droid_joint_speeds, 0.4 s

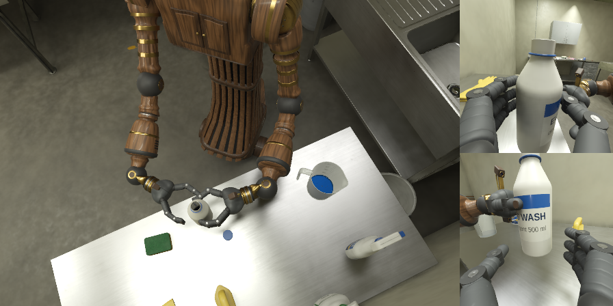R joints 38 -11 36 86 -71 -16, 670 122 1017, 18 98 0, 98 -18 0, 94, tips 0 -57 145, 23 55 147, 0 55 147, -23 55 147. L joints 14 17 83 100 -52 10, 679 183 1088, 64 -77 0, -77 -64 0, 63, tips 0 44 145, 23 -36 146, 0 -36 146, -23 -36 146. Torso joints 885. Camera 820 395 2191, -31 -17 -94, -36 93 -5

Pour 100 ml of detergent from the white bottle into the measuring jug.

[0.02, 0.00, -0.04, 0.01, 0.00, -0.02, 0.29, 0.000, 0.009, 0.000, 0.000, -0.007, 0.000, 0.000, -0.007, 0.000, 0.000, -0.007, 0.000, -0.08, -0.33, 0.19, -0.42, 0.05, 0.14, 0.62, 0.000, 0.000, 0.000, 0.000, 0.000, 0.000, 0.000, 0.000, 0.000, 0.000, 0.000, 0.000, 0.000]
